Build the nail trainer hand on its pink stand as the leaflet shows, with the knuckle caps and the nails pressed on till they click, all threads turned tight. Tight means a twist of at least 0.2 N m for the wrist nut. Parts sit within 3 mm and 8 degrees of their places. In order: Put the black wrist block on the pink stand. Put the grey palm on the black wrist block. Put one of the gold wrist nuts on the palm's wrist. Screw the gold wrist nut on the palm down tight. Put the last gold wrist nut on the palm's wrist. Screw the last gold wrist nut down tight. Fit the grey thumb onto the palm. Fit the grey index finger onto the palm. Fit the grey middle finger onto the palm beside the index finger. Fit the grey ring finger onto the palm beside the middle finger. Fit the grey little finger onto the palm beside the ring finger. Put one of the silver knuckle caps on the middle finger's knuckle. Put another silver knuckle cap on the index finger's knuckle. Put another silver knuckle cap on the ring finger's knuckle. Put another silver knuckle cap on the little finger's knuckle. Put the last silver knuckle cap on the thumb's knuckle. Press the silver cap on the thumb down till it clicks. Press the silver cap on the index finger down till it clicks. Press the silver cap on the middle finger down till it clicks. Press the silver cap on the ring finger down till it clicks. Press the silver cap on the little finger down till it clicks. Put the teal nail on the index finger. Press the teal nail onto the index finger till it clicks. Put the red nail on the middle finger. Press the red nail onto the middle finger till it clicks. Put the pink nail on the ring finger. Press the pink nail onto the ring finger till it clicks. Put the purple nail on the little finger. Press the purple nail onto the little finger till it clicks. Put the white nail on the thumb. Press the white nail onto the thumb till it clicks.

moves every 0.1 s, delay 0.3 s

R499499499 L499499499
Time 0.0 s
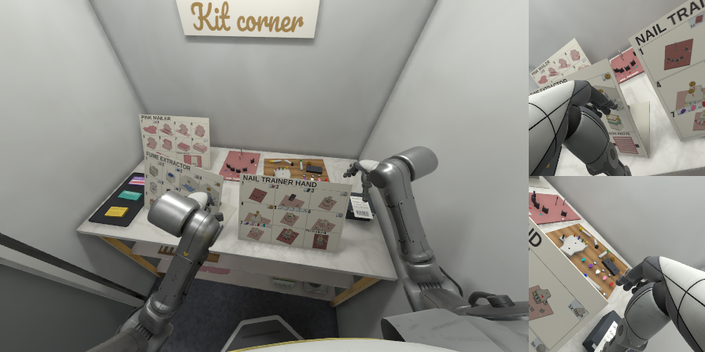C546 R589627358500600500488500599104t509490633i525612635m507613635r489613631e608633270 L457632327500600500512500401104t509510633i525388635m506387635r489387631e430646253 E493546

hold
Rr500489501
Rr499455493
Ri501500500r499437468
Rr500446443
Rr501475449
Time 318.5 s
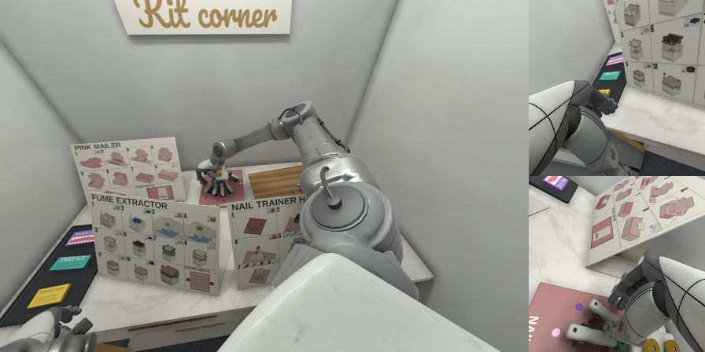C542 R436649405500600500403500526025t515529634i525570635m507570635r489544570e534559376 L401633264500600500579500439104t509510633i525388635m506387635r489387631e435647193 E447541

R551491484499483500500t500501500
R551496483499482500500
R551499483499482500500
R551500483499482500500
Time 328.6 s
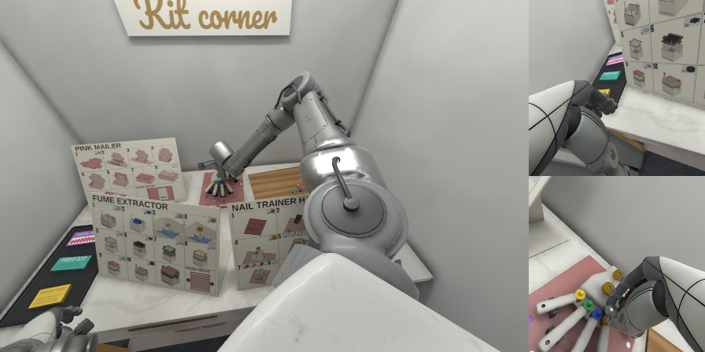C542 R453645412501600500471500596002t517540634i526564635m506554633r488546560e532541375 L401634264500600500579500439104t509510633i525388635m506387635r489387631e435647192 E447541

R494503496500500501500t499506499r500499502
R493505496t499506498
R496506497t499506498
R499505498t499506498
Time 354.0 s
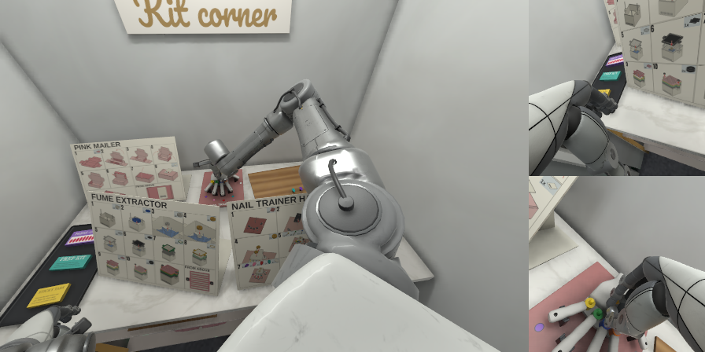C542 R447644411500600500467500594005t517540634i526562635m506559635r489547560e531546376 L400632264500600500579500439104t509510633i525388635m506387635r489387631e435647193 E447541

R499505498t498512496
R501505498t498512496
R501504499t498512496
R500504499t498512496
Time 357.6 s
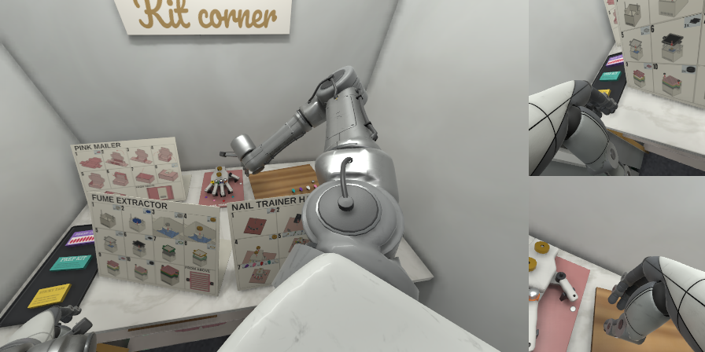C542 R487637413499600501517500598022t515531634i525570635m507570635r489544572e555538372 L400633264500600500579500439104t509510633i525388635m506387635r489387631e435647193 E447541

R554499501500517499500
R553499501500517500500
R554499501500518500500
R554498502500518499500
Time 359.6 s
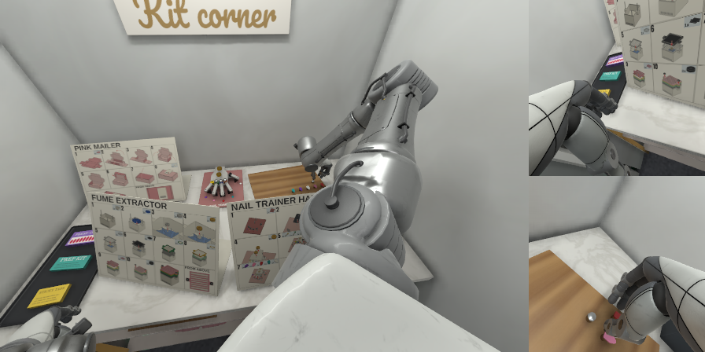C542 R571649417500600500592500539022t515531634i525570635m507570635r489544572e583532358 L400633264500600500579500439104t509510633i525388635m506387635r489387631e434647193 E447541

R495506505e488506509
R494511507
R494514507500500500500
R498516504
R499516501
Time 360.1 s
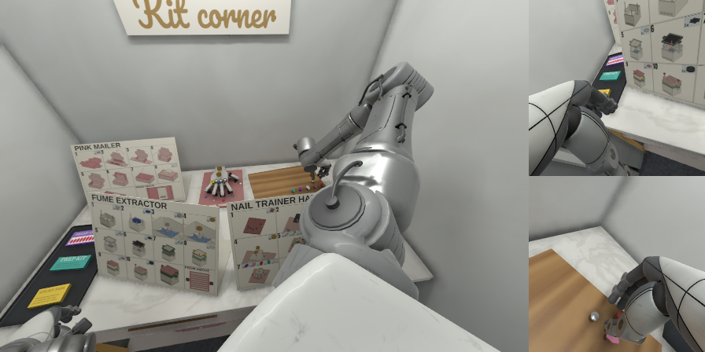C542 R570651418500600500592500539022t515531634i525570635m507570635r489544572e581534360 L400633264500600500579500439104t509510633i525388635m506387635r489387631e434647193 E447541

R500512499
R500508498
R500503498
hold
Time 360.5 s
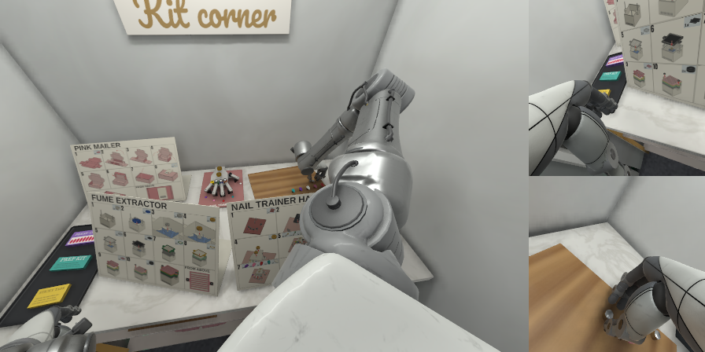C542 R568658420500600500592500539022t515531634i525570635m507570635r489544572e576538363 L400633264500600500579500439104t509510633i525388635m506387635r489387631e434647193 E447541

hold
hold
Rt501504500i500497500m500497500
Rt501506500i500495500m500495500
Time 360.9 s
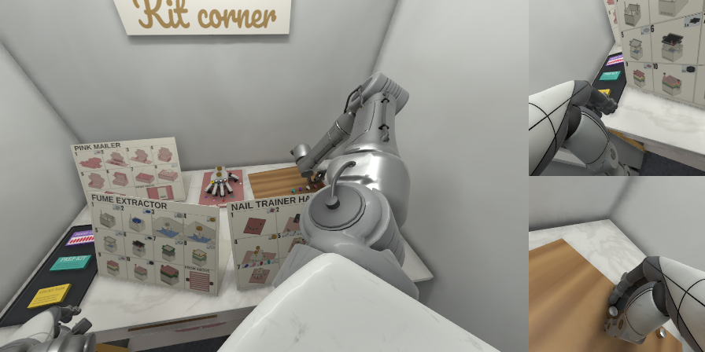C542 R568660420500600500592500539022t515531634i525570635m507570635r489544572e575539364 L400633264500600500579500439104t509510633i525388635m506387635r489387631e434647193 E447541

hold
Rt501505500i500495500m500495500
Rt501505500i500495500m500495500
Rt501505500i500495500m500495500
Rt500501500i500499500m500495500
Rt501504498i499498499m500499499
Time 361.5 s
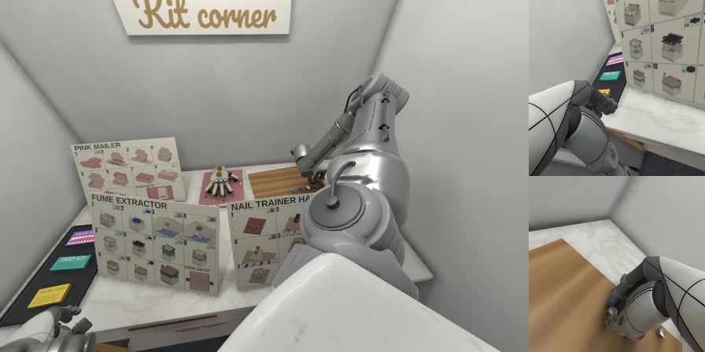C542 R568660420500600500592500539012t516537635i526565635m507565635r489544572e575539364 L400633264500600500579500439104t509510633i525388635m506387635r489387631e434647193 E447541

Rt501509497i499496498m499498498r500500498
Rt502514496i499493498m499496498r500500497
R500495499t501511497i499494498m500496498r500500497
R500488499t501510497r500500497
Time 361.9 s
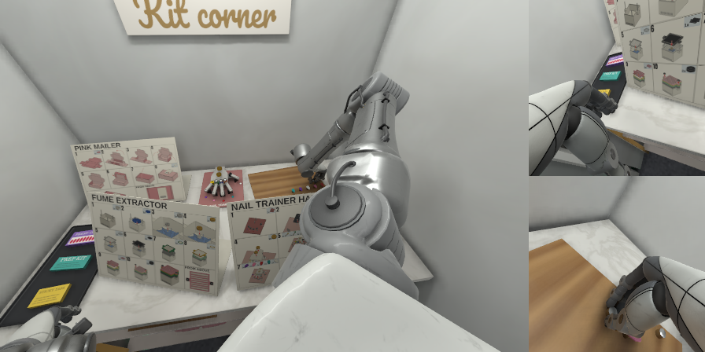C542 R568660420500600500592500539008t516537635i526563636m507561636r489544572e575539364 L400633264500600500579500439104t509510633i525388635m506387635r489387631e434647193 E447541

R498476499500498500500t500509497i498493498r500500497
R495465498500495500500t501510497r500500497
R485459497500490500500t501511497r500500497
R471461496500485500500t501512496i499492497m499496498r500501497
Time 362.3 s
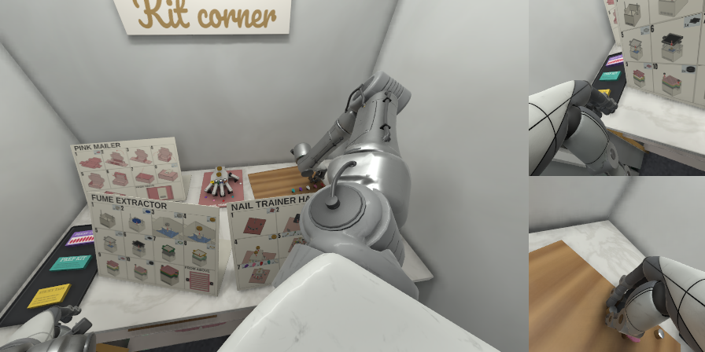C542 R568658420500600500592500539006t517540634i526563636m507561635r489544568e576538363 L400633264500600500579500439104t509510633i525388635m506387635r489387631e434647193 E447541

R458469496500482500500t501513496r500501497
R450480496500481500500t501513496r500501497
R445489496500480501500t501512496
R444495496500480501500t500512496i498492497r500501498
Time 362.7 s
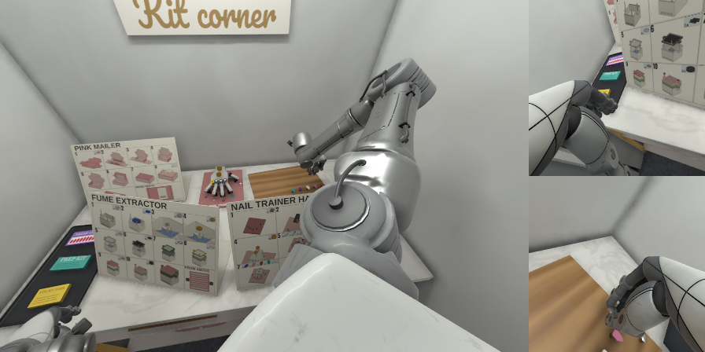C542 R562643420500600500586500551006t517540634i526563636m507561635r489544564e583531358 L400633264500600500579500439104t509510633i525388635m506387635r489387631e434647193 E447541

R444497495500480501500t500512496
R444498494500480500500t500512496r500501499e477505514
R445498495500481500500t500512496
R444498495500481501500t500512496
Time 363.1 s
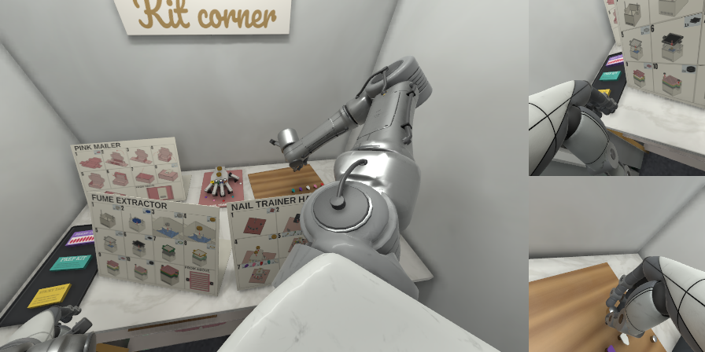C542 R540638418500600500568500573005t517540634i526563636m506560634r489545561e580531360 L400633264500600500579500439104t509510633i525388635m506387635r489387631e434647193 E447541

R445500495500481501500t500512496
R445499495500480501500t500512496i498491497
R446499495500481501500t500512496
R445498495500481501500t500512496e471506511
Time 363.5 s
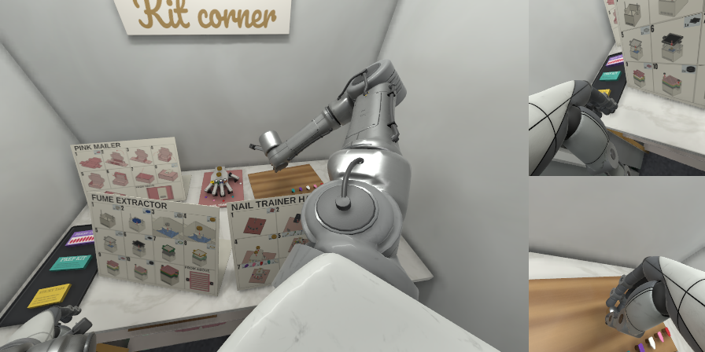C542 R517637417501600500545500589005t517540634i526563636m506560634r489546560e571534365 L400633264500600500579500439104t509510633i525388635m506387635r489387631e435647193 E447541

R445498495500481501500t500512496e470505510
R445498495501480501500t500512496e470505509
R445499495501481500500t500512496
R445498495500481500500t500512496
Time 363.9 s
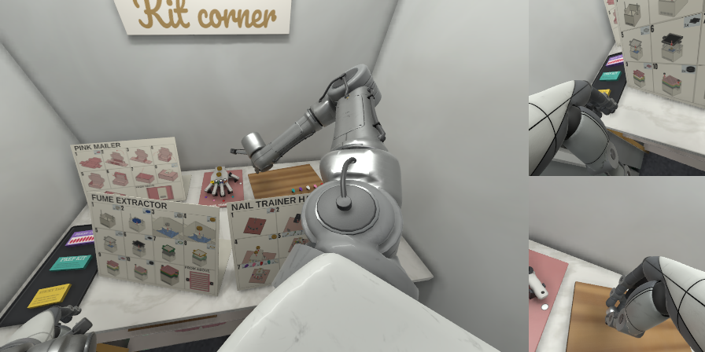C542 R493638415500600499518501598005t517540634i526563636m506560634r489546560e560537370 L400633264500600500579500439104t509510633i525388635m506387635r489387631e434647193 E447541

R445500495500481501500t499512496m500497499
R445501495500480501500t499512496
R448504495500481501500t499512496
R453507495501483501500t499512496e467511503
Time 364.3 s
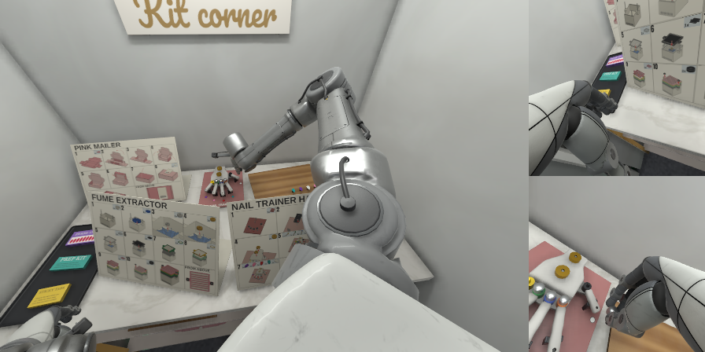C542 R470637414501600499490501599005t517540634i526563636m506560634r489546560e547539374 L400633264500600500579500439104t509510633i525388635m506387635r489387631e435647193 E447541

R463511496501486501500t499512496e472510501
R477513497500490501500t499512496 Le499500501
R490511499500494501500t499512496
R498504499t499512496
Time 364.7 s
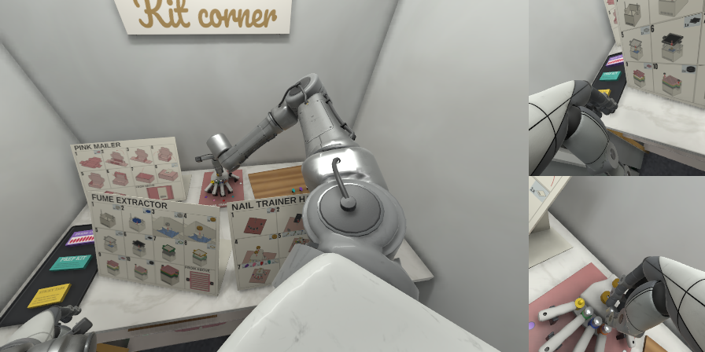C542 R448640412501600499463501593005t517540634i526563636m506560635r489546560e533543375 L400633264500600500579500439104t509510633i525388635m506387635r489387631e435647193 E447541

Rt499512496
Rt499512496
Rt499512496
R497500497t499512496
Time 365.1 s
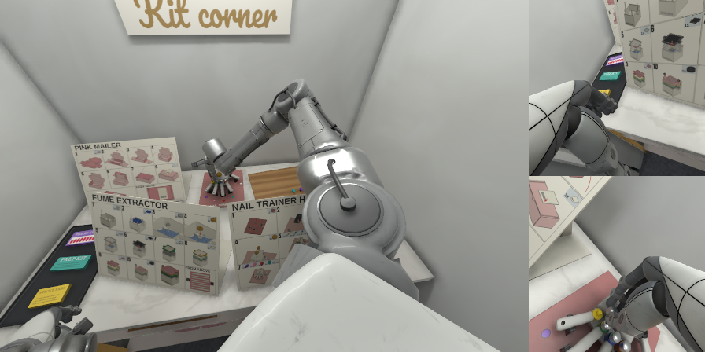C542 R441645412501600499454501589005t517540634i526563636m506560635r489546560e528546376 L401633264500600500579500439104t509510633i525388635m506387635r489387631e435647193 E447541

R493503495501500501500t499512496i497490497
R492504494t499512496
R496505495t499512496
R500504498t498512496
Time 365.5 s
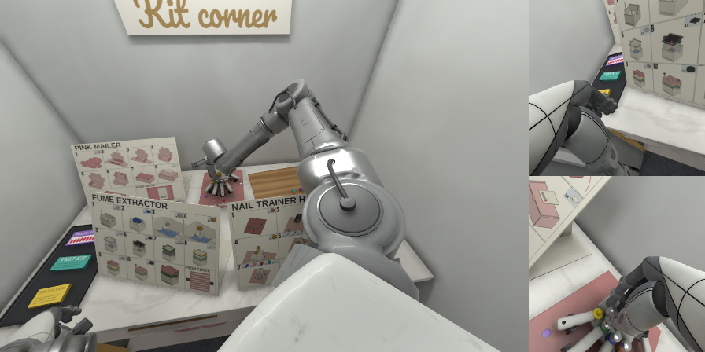C542 R441645412500600500454500589005t517540634i526563636m506560635r489546560e528546376 L400633264500600500579500439104t509510633i525388635m506387635r489387631e435647193 E447541

R501504499t498512496
R500504499t498512496
R500505498t498512496
R500504498t498512496
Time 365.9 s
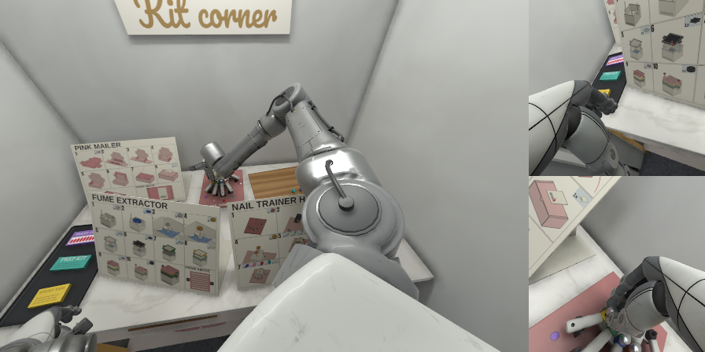C542 R439647410499600500454499589005t517540634i525563636m506560635r489546560e526548376 L401633264500600500579500439104t509510633i525388635m506387635r489387631e435647193 E447541

Rt498512496
Rt498512496
Rt498512496
Rt497512496
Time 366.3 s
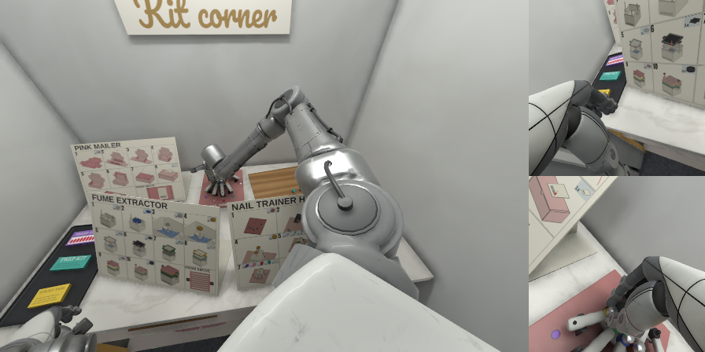C542 R439650410499600500454499589005t517540634i525563636m506560635r489546560e526550376 L401633264500600500579500439104t509510633i525388635m506387635r489387631e435647193 E447541

Rt499506498i499495498m500499499
Rt500499500i500499500m500499500
Ri500501500m500501500
hold
Rt500500499i500501500m500502500
